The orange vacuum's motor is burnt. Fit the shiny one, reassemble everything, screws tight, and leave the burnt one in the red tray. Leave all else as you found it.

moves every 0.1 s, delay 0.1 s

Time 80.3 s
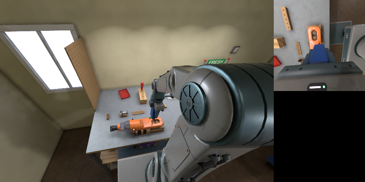C540 R528635343502600500518500402042e528528268 E490540

hold
hold
hold
R500502499
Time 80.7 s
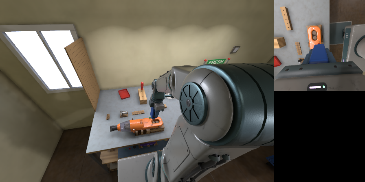C541 R528635343501600500518500402042e528528268 E490540

R499497499
R500493500
R501489500
R504488502
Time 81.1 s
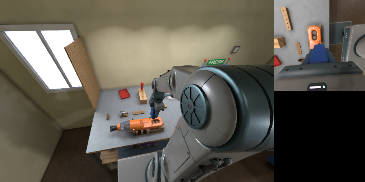C541 R528632342501600500518500402042e527528266 E490540

R509489506
R519494512500501500500
R527499516
R532501519500501500500
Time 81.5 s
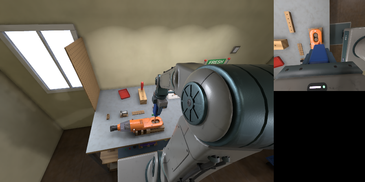C541 R537630348501600500517500402042e528528269 E490540

R532501518500502500500
R523504513
R513506507
R504504503
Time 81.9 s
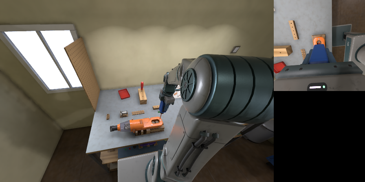C541 R545632352501600500516500401042e531529277 E490540

hold
R500499500
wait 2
R502501500
R506504501
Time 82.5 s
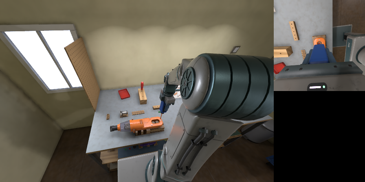C541 R546633353501600500516500401042e531529278 E490540

R507506502
R504508501
R501509500
R500509500
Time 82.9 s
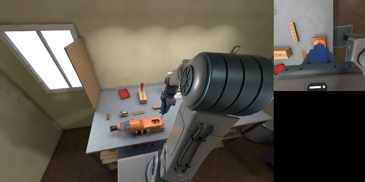C541 R548636353501600500516500401042e532529281 E490540

R500509500
R500509500
hold
R500508500
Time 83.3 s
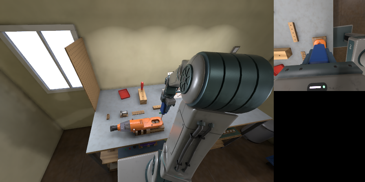C540 R548636354501600500516500401042e533529282 E490540

R500507499
hold
hold
R500508500
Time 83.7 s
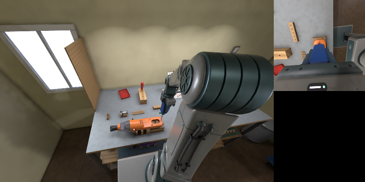C540 R548636354501600500516500401042e532529281 E490540

hold
hold
R500508500
R500508500
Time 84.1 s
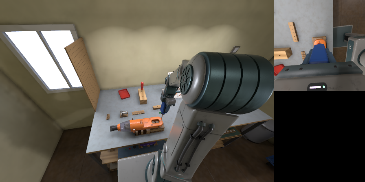C540 R548636354501600500516500401042e532529281 E490540

R500507500
hold
hold
hold
